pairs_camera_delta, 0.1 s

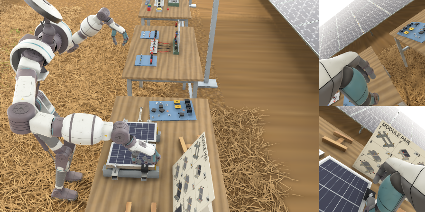R -69 296 1522, -2 82 57, 100 3 -1, 26, tips 24 26 133, 25 90 135, 8 54 92. L -319 -509 2403, -2 82 57, -100 -3 2, 40, tips 21 -28 153, 33 -89 155, 9 -88 155. Base. Camera 1232, 2 -83 -56

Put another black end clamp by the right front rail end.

R: position x=+15 y=-41 z=+13 rotation rx=+0.0 ry=-0.3 rz=-0.1 grip=-1 thumb thumb_x=+0 thumb_y=+0 thumb_z=+0 index index_x=+0 index_y=+1 index_z=+0 middle middle_x=+0 middle_y=+0 middle_z=+0 | L: position x=+0 y=+0 z=+0 grip=-1 thumb thumb_x=+0 thumb_y=+0 thumb_z=+0 index index_x=+0 index_y=+0 index_z=+0 | base forward=+0 left=+0 turn_left=+0.0
